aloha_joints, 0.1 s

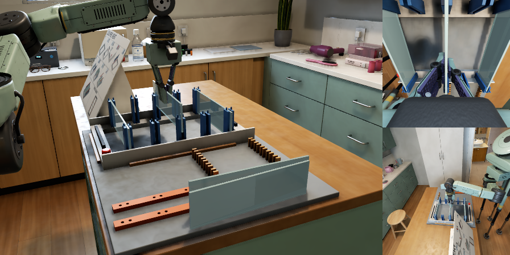R joints -67 111 78 96 68 99 77, 701 127 133, 0 0 -100, 94 -34 0, 4. Torso joints 619. Base. Camera 149 -623 405, 60 71 -37, 75 -66 -3
[-1.171, 1.934, 1.367, 1.684, 1.178, 1.720, 1.338, 0.04, 0.619, 0.000, 0.000, 0.000]

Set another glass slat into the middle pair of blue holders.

[-1.179, 1.908, 1.390, 1.718, 1.204, 1.690, 1.326, 0.00, 0.619, 0.000, 0.000, 0.000]
